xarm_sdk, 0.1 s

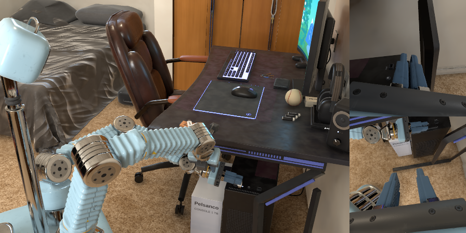R 519 -174 735, 40 40 -82, 71 -70 0, 34. L 746 -72 529, 72 -68 -15, -69 -66 -31, 7. Camera -54 -1049 1473, 40 79 -47, 89 -45 0
right.set_servo_cartesian([519.3, -174.3, 735.0, 179.9, -34.8, 45.2])
right.set_gripper_position(307)
left.set_servo_cartesian([745.9, -72.0, 529.1, -115.4, -69.9, -109.5])
left.set_gripper_position(63)

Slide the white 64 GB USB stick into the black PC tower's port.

right.set_servo_cartesian([519.3, -174.3, 734.9, 179.9, -34.8, 45.2])
left.set_servo_cartesian([796.1, -70.2, 532.1, -130.3, -77.7, -95.2])
left.set_gripper_position(0)
